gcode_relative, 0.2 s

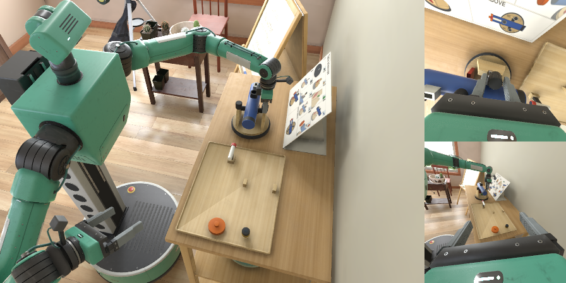R 369 -372 407, 45 84 -30, 87 -34 36, 110. L 654 390 145, 0 0 -100, 9 -100 0, 38. Base. Camera 690 -663 1100, -18 63 -75, 97 23 -4

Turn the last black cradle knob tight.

T2 G91 G1 X-0.1 Y0.7 Z0.2 A0.0 B0.0 C23.6 S37.9
